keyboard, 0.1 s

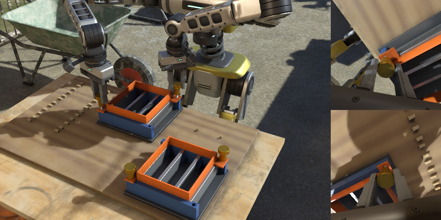R -213 665 1045, 1 100 0, -71 0 70, 29. L 29 666 1111, 0 100 1, -96 0 -27, 29. Base. Camera 781, -1 57 82, 100 1 0

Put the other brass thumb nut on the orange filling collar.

R> f3 x10 L> f3 x29
